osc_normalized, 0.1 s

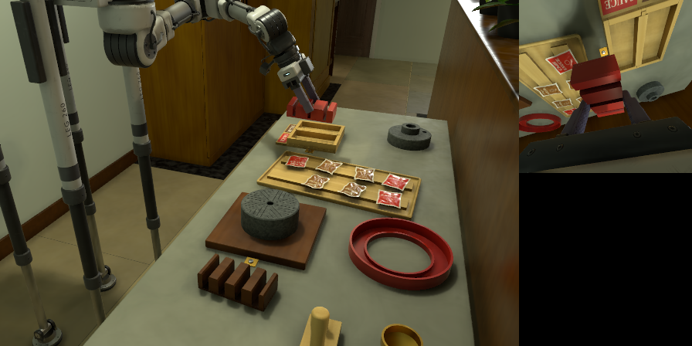R 666 169 155, 50 8 -86, -1 100 9, 58. Base. Camera 908 -909 522, -30 83 -47, 94 34 2

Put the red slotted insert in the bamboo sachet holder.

[-0.009, 0.132, -0.061, 0.004, 0.006, 0.005, 0.13, 0.000, 0.000, 0.000]
